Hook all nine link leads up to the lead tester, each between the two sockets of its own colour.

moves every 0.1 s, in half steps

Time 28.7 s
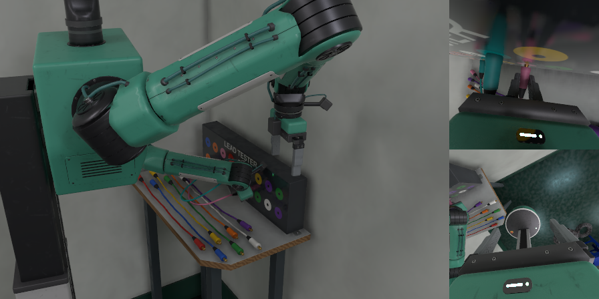C525 R536630512499600500530501405110e534529432 L516717631505570571539564434018e422667609

L517498512
L517498512e519494508
L513498510
hold
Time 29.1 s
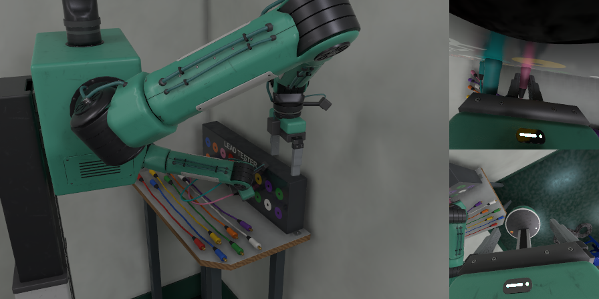C525 R535630512499600500530501405110e534529432 L517717631505570571539564434018e424667610

hold
hold
L508498507
L505498506
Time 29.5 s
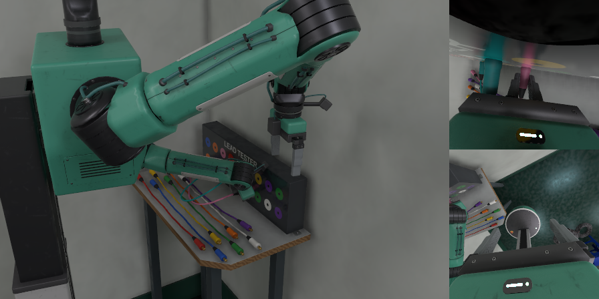C525 R536630512499600500530501405110e534529432 L517717631505570571539564434018e424667610

L499498502
L496498499
hold
hold
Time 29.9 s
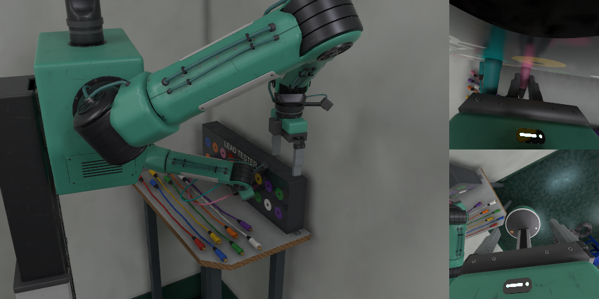C525 R536631513499600500530501405110e534529432 L517717631506570571539564434018e423667610

hold
L496498499501500498513
hold
hold
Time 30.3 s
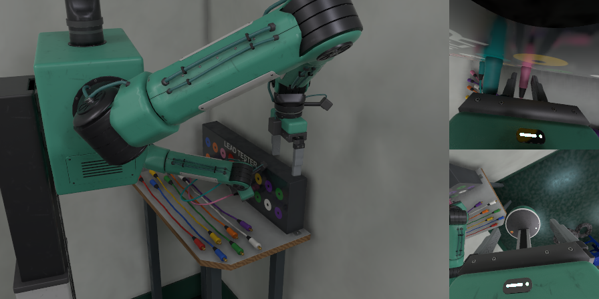C525 R536630513499600500530501405110e534529432 L517717631506570571540564434031e422667610

hold
L498490493
L498480480
L498464460
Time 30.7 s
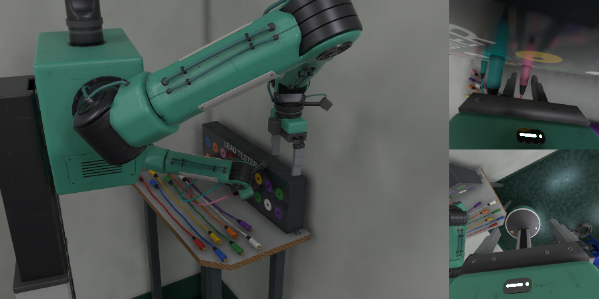C525 R536630513499600500530501405110e534529432 L517715628506570571540564434031e422667610

L504450434497500497500
L502434432489500495500
L496418451482500490500
L481412492477500487500
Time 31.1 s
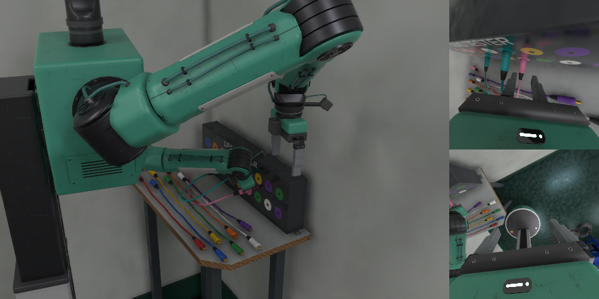C525 R536631512499600500530501405110e534529432 L517702617509575566542557430031e422669607

L466420535474500483500e450482545
L452442573472502483500
L446468594470502482500
L447498603471500485500
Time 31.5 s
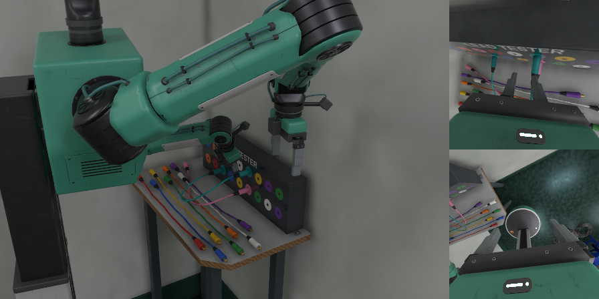C525 R536630513499600500530501405110e534529432 L507690632522586547547533418031e407664617

L451522604475500486500
L456540601477500487500
L459548598477500487500
L461550597479500487500
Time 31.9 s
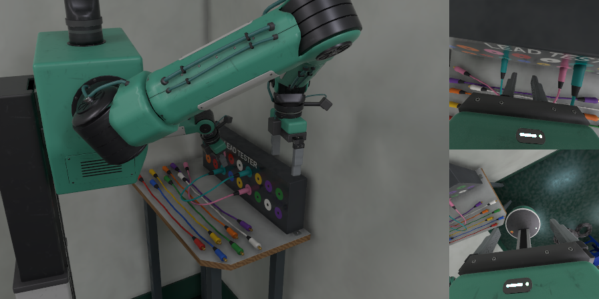C525 R536630513499600500530501405110e534529432 L498699654530590531549513414031e390657624

L463550593481500488500
L470544577485500489500
L480530550490500493500
L488516526495500496500
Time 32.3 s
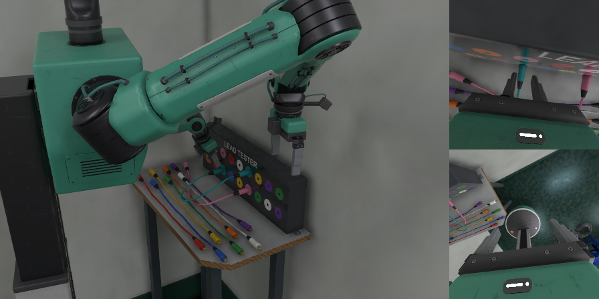C525 R536630513499600500530500405110e534529432 L493707669536591521550500413031e384653627

L495504509
hold
hold
hold
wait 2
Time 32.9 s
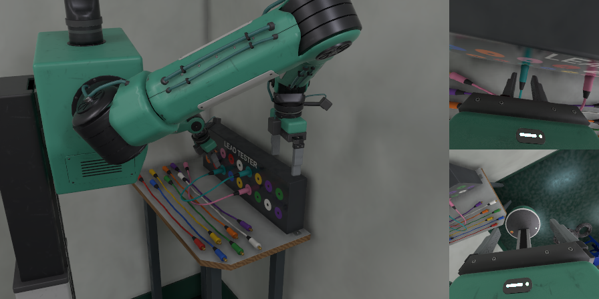C525 R536630513499600500530500405110e534529432 L492708669537591521550500413031e384652627

L499496496
hold
hold
hold
L501504498
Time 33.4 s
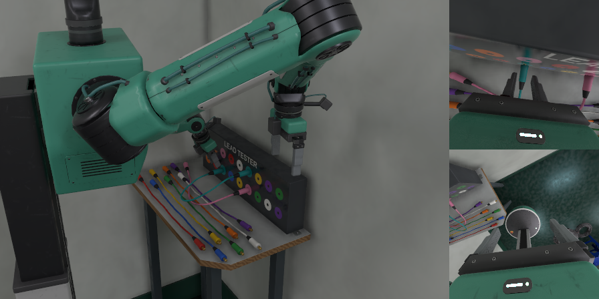C525 R536630513499600500530501405110e534529432 L493707669537591521550500413031e384652627

L504512501
L510522503
L511528504
L508530500
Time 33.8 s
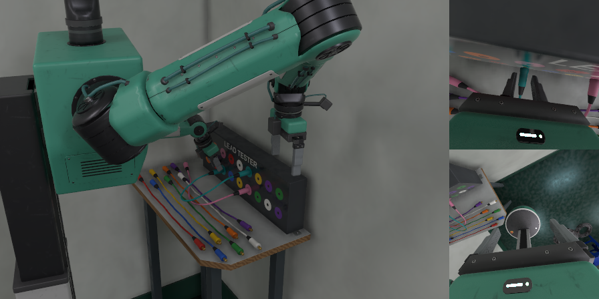C525 R536630513499600500530500405110e534529432 L495713670537591521550500413031e386654627

L503526499
L499520497
L499512497
hold
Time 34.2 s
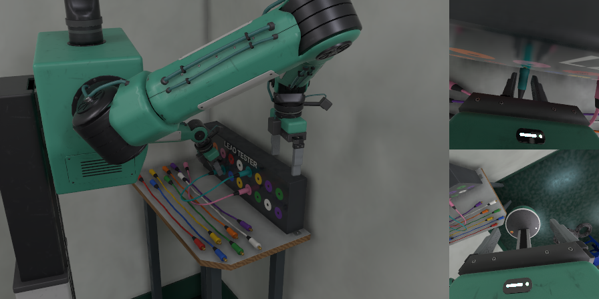C525 R536630513499600500530500405110e534529432 L495717670537591521550500413031e388655625

hold
L498498499500500500469
hold
hold
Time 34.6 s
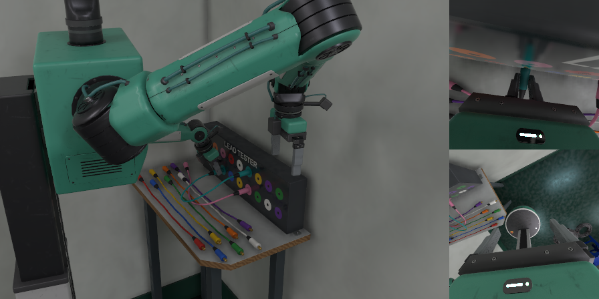C525 R536630513499600500530500405110e534529432 L495718671537591521550500413019e388655625

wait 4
L503496499
L504498499
L508498502
L511498505
